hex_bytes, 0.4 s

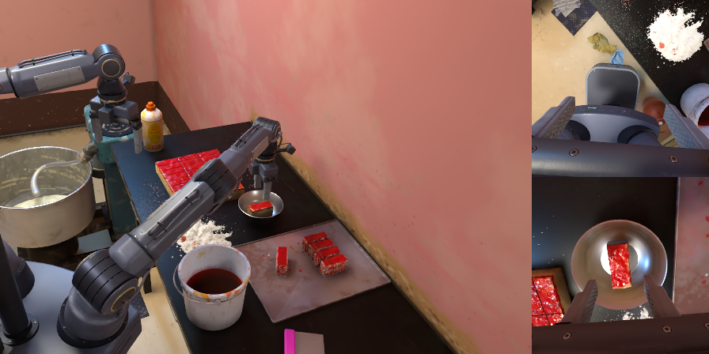R 50 923 1245, 0 100 0, 42 0 -91, 57. L -343 676 1087, 0 100 0, 94 0 -34, 110. Camera 1039, 4 57 82, 100 -7 0

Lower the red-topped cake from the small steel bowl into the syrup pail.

8048059A780E7FD7F384D800800800800800800000
